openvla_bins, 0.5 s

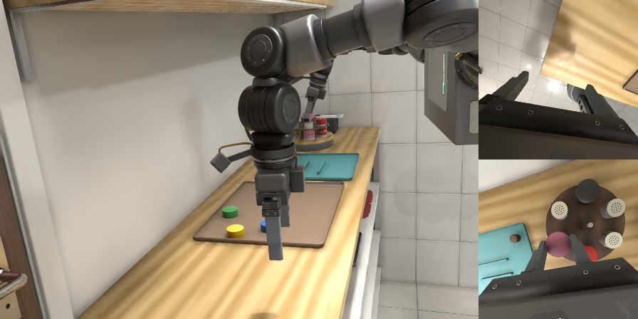R 287 -190 1908, -23 90 37, 35 -28 89, 44. L 67 123 746, 10 96 27, 19 -28 94, 110. Base. Camera 504, -10 -96 -27

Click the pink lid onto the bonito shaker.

129 135 131 128 128 128 79 128 128 128 128 128 128 255 128 128 128
